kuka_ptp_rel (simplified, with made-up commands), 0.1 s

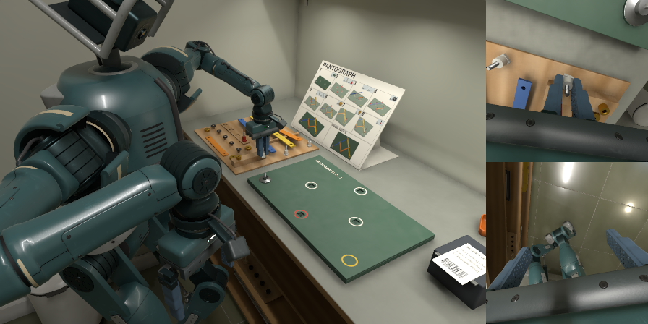R joints 125 81 -111 132 -77 96 -106, 311 -312 231, -1 0 -100, -38 -92 0, 110. L joints 100 100 -122 127 75 -73 -17, 274 415 54, 0 0 -100, -72 -70 0, 14. Torso joints 394. Base. Camera 465 -663 676, -20 83 -52, 97 22 -3

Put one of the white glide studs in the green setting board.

R: PTP_REL {A1 0.07, A2 0.14, A3 0.05, A4 0.14, A5 0.02, A6 0.08, A7 0.03}
L: PTP_REL {A1 0.16, A2 -4.52, A3 1.07, A4 -2.13, A5 1.97, A6 -0.04, A7 2.16}
L: GRIP(0.0)
